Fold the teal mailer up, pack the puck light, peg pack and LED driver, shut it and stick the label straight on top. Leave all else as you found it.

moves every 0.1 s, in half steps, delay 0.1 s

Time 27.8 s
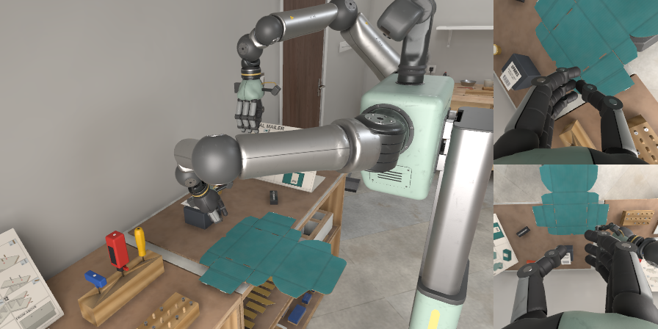C524 R501586516501600497453498412028t500477645i523522647m500522647r477522647e574508547 L471657499527587543528535411000t500508645i523498646m500494647r477498646e485567405

R504528507487472499500e483528537
R504534507486468500500e486530542
R507538507482464502500e487534546
R509542506479460501500e487538551
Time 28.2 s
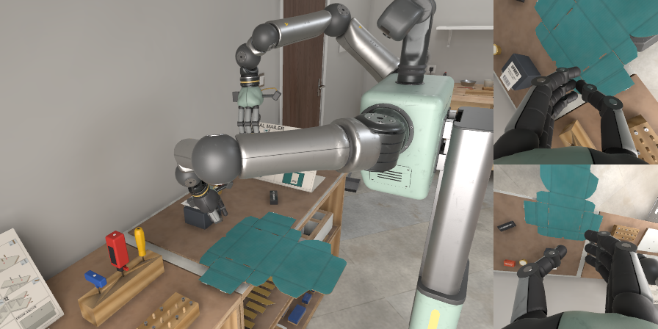C524 R501593517503599488475489404028t500477645i523522647m500522647r477522647e571513554 L470657499527587542528535411000t500508645i523498646m500494647r477498646e485567405

R509546506479458504500e487544551
R509550504475456506500e488552555
R512556504472454508500e491558560
R513556506471452514500e498560563
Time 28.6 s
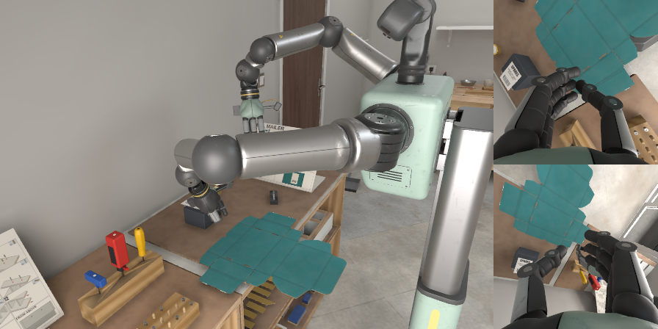C524 R503604518507596472508472404028t500477645i523522647m500522647r477522647e569522567 L471657499527587542528535411000t500508645i523498646m500494647r477498646e485567405

R518560503470452517500e501568565
R520560502468452520500e502576563
R523562502467452523500e508578561
R526564500467454526500e514582560
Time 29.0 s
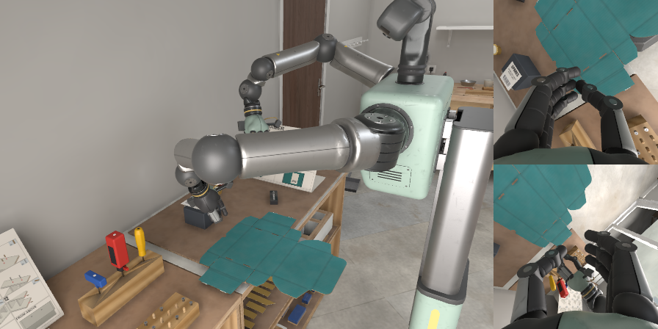C524 R506617518508588454545455423028t500477645i523522647m500522647r477522647e570536581 L471657499527587542528535411000t500508645i523498646m500494647r477498646e485567405

R529566498466456531500e522590560
R532566498464458537500e529592557
R536562501466462540500e538596556
R539562501468466542500e544596550
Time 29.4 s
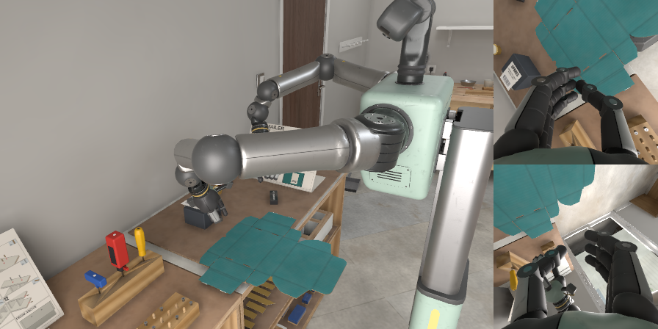C524 R511632517507576435578455456028t500477645i523522647m500522647r477522647e575555594 L470657499527587543528535411000t500508645i523498646m500494647r477498646e485567404

R540564500468470547500e552592545
R542560499472474549500e561586537 Lt500498498
R546558501476478551500e566586533
R550556504480482553500e570582529 Lt500498499
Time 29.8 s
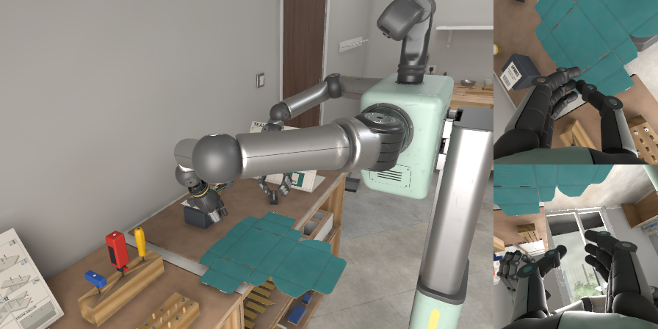C524 R520646517499561421596480483028t500477645i523522647m500522647r477522647e587575605 L471657499527587542528535411000t500509645i523498646m500494647r477498646e485567404

R553556504482484554500e581580522
R555552505487488554500e582570517
R556550507491492553500e584560513
R558546508496494553500e586550509
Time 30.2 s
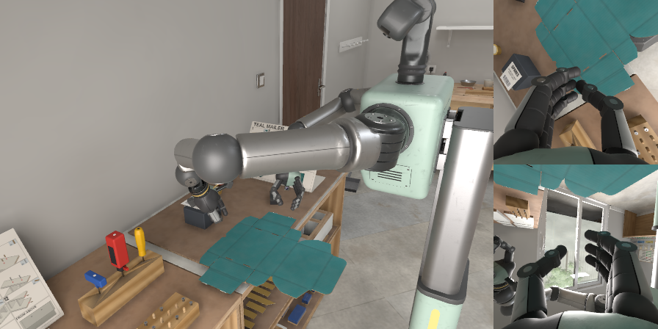C524 R531658518486548413598519495028t500476645i523522647m500522647r477522647e604592610 L471657499527587542528535411000t500509645i523498646m500494647r477498646e485567404

R558544508499496550500e585542503
R560542509504498547500e585534500
R563540510507498545500e584526498
R561536511512500545500e583518497
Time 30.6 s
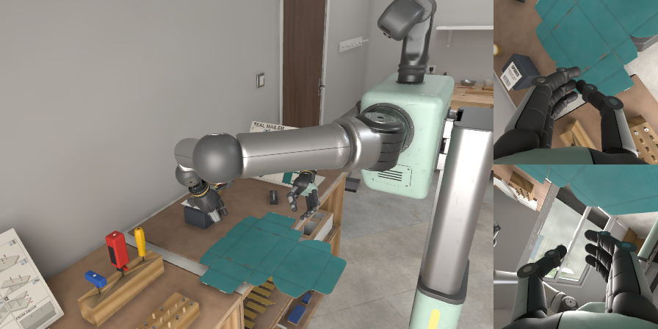C524 R543667520472541413585553498028t500476645i523522647m500522647r477522647e623601611 L471657499527587542528535411000t500509645i523498646m500494647r477498646e485567405

R560532512514500541500e579510494 Lt500497499
R562530512515500538500e576504492
R560526512517498534500e567496493
R559524510519498530500e561492492
